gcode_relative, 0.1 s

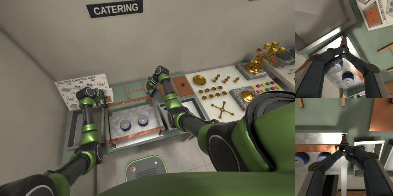R 624 -193 219, 0 -2 -100, 11 -99 2, 5, tips 0 -12 146, 12 10 147, -12 10 147. L 622 204 222, -2 1 -100, 79 -61 -2, 4, tips 0 11 146, 12 -11 147, -12 -10 147. Base. Camera 101 -18 1026, 51 -13 -85, -25 -97 0

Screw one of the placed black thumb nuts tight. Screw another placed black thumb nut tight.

T1 G91 G1 X0.6 Y-0.4 Z-4.5 A0.2 B-0.2 C1.8 S4.4
T2 G91 G1 X0.4 Y0.0 Z-5.4 A-0.1 B0.0 C1.9 S4.4
